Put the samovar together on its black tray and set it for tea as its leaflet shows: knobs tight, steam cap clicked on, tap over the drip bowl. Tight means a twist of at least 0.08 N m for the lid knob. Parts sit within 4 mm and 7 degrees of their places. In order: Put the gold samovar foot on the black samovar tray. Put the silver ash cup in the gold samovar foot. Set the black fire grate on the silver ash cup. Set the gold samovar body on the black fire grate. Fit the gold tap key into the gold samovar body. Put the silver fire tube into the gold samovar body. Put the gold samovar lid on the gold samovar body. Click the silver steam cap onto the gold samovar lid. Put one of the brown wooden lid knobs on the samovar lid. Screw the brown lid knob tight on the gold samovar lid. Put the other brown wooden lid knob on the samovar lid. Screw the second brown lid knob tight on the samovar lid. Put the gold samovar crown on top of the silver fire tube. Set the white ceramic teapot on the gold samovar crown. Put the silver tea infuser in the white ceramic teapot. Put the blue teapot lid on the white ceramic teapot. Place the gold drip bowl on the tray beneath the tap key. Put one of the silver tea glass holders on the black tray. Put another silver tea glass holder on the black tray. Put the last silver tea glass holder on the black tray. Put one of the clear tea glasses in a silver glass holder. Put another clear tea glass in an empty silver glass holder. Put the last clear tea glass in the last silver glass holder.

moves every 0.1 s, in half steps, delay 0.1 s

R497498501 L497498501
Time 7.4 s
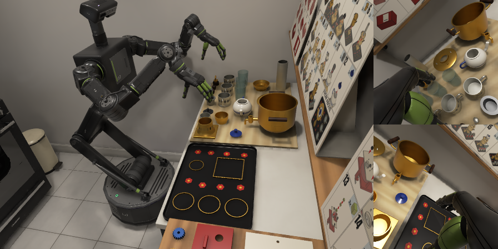C534 R495636505500600500595500470096t515488623i521606624m504606625r487607622l472604602e413624476 L519638614500600499404501529096t515512623i521394624m504394625r487393622l472396602e469641671

hold
Li501500500r500511501l500502501
Li502500500m501500500r500542494l502524507
Li502500500m502500500r502563467l506554496
Lr503550448l507561468
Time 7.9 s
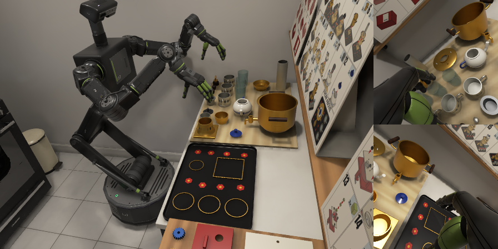C534 R495636505500600500595500470096t515488623i521606624m504606625r487607622l472604602e413624476 L519638614500600499404501529096t515512623i523395624m505394625r487423620l473411608e469641671

Ll505538455
Ll501511465
Ll500500486
Lt500499500i501501500m500501500r500500495l500499494
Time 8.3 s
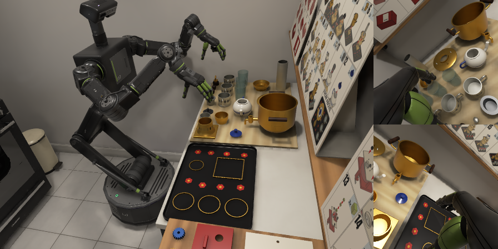C534 R495636505500600500595500470096t515488623i521606624m504606625r487607622l472604602e413624476 L519638614500600499404501529096t515512623i523394624m506394625r490460571l478462563e469641671

R484498497 L494504484500504500500t500495501i500508501m500505500e502494501
R464500493 L489512460500510500500i500507501e504492495
R438502486 L483522435500516500500t500494501m500505500e508502477
R419502481 L477530413500520500500i500501500m500501500
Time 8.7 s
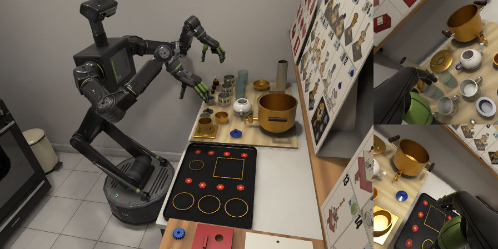C534 R490636504500600500595499470096t515488623i521606624m504606625r487607622l472604602e410624474 L518640608500600500406500534093t515508624i523402625m506398625r490460566l478461560e470640671

R406504480 L476536402500522500500t500491502i500504501m500503501r500499499l500499499
R403502481 L477536400500524500500t500499500i500501500m500501500
R403504481 L477538400498524499500t500494501i500503501m500504500
R403504481 L476536402498524499500t500491501i500504501m500505500r500500497l501500497
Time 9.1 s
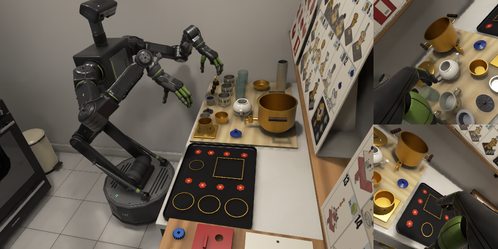C534 R468638499501600500595499470096t515488623i521606624m504606625r487607622l472604602e390625465 L513649584500600500414500551084t515501625i523404626m506402625r490459565l478460559e472644656

R403504483 L476538402498524499500t500503500i500498500m500501500r500500501l501501501
R404502484 L476536402498524499500t500506499
R414502486 L476536402500524500500l500500502
R432500490 L476536402500524500500
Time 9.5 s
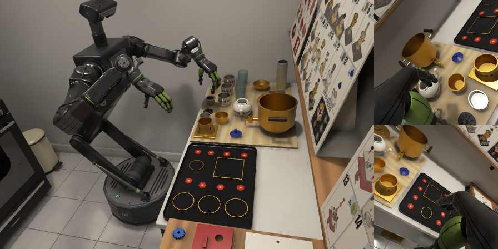C534 R450639495501600500595499470096t515488623i521606624m504606625r487607622l472604602e373623461 L509656565500600500423500564085t515503625i523403626m506403626r490460566l479461560e472647646

R459500495 L478538403498524499500
L479538405498524499500
L479538405498524499500
L479538405498524499500
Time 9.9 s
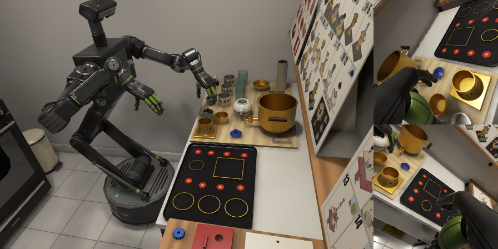C534 R443639494501600500595499470096t515488623i521606624m504606625r487607622l472604602e361620461 L503666541499600500438499579087t515504625i523402626m506403626r490459566l479461560e469648627

L480540421498520499500
L485540445499514497500
L491530472499508497500
hold
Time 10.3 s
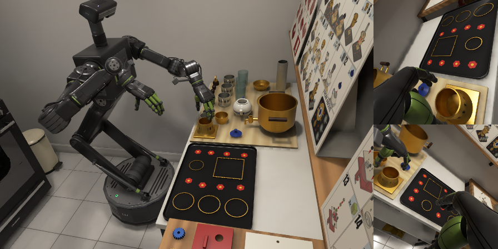C534 R443639494500600500595500470096t515488623i521606624m504606625r487607622l472604602e361620461 L500674528500600501447499585087t515504625i523402626m506403626r490459566l479461560e466649619

hold
hold
L499498502
R497498501
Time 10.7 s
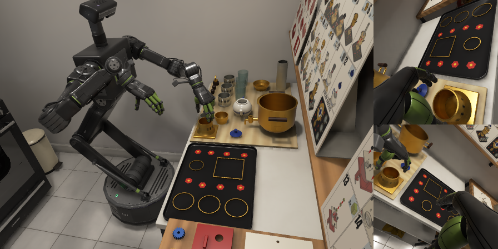C534 R443639494500600500595499470096t515488623i521606624m504606625r487607622l472604602e361620461 L500675528500600500448500585087t515504625i523402626m506403626r490459566l479461560e466649618

L499502502
L503514503499502502500
L505530502
L503542503
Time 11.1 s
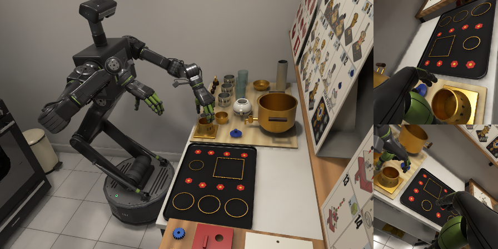C534 R443639494500600500595500470096t515488623i521606624m504606625r487607622l472604602e361620461 L500677528500600500448500586087t515504625i523402626m506403626r490459566l479461560e465650618

L499544502e493516506
L498538504498500499500e495512506
L499524502
hold
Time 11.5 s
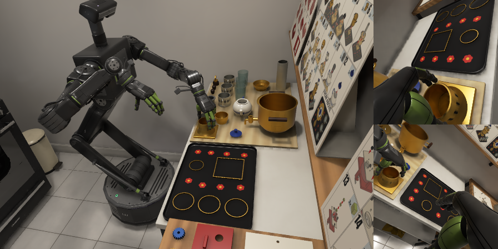C534 R443639494500600500595500470096t515488623i521606624m504606625r487607622l472604602e361620461 L501686528500600500449500586087t515504625i523402626m506403626r490459566l479461560e464653619

hold
Lm501501500
Lt500496500i500503500m501505500
hold
L498498504t500496500i500503500m500505500
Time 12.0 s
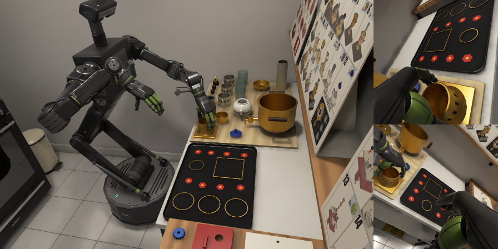C534 R443639494500600500595500470096t515488623i521606624m504606625r487607622l472604602e361620461 L501687527500600499449500586080t515501625i523405626m507407625r490459566l479461560e464654619

Lt500497500i500503500m500505500
Lt500497500m500505500
Lt500497500i500503500m500505500
Lt500497500i500503500m500505500
Lt500497500m499500500
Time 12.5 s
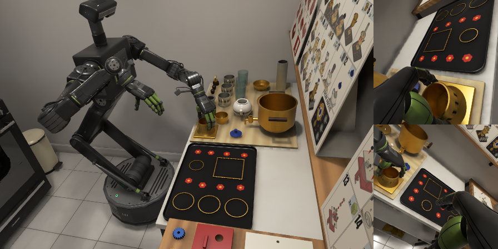C534 R443639494500600500595500470096t515488623i521606624m504606625r487607622l472604602e361620461 L501687527500600499449500586070t515496625i523410626m506412626r490459566l479461560e464654619

Lt500497500i500503500m500499500
Lt500502500
Li500503500
hold
Li500498500
Lt500486500i500505500m500507499r500500498l500500499
Lt501472498i499512500m499514498r500500497l500500497
Lt502464495i499517499m499518497l501500497
Lr500500497
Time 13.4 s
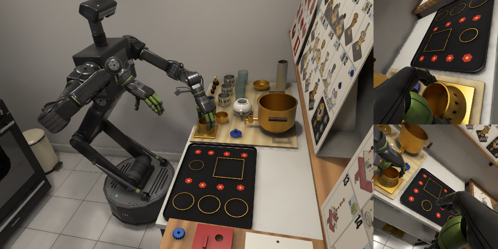C534 R443639494500600500595500470096t515488623i521606624m504606625r487607622l472604602e361620461 L501687528500600499449500586065t515493625i523413626m506413625r490459564l479461558e464654619

Lt502464493i499518498m500519496r500500497l501499498
Ll500500498
Lr500500497l500500498
Ll500500498
Lr500500497l500499498
hold
Lr499499498l500499498
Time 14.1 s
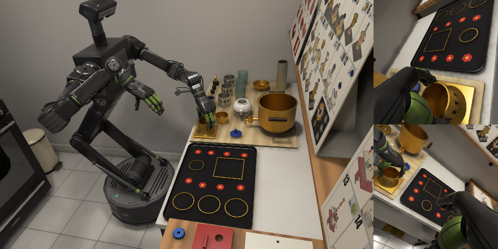C534 R443639494500600500595500470096t515488623i521606624m504606625r487607622l472604602e361620461 L501687528500600499448500586064t515493625i524414626m506414625r491460559l479460553e464654619

hold
L498494504
L498492504r500499499l500499499
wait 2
L493480497r500499499
L486466492500498500500
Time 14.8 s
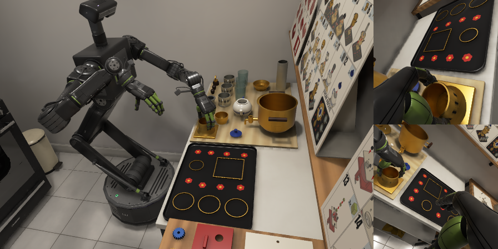C534 R443639494500600500595500470096t515488623i521606624m504606625r487607622l472604602e361620461 L501687528500600500448500586064t515493625i524414626m506414625r490458556l478458551e464654619

L468456473500492500500e506472476
L453456457500486500500e509458469
L451462457500486500500e507456466
L462474468500488500500e504462471
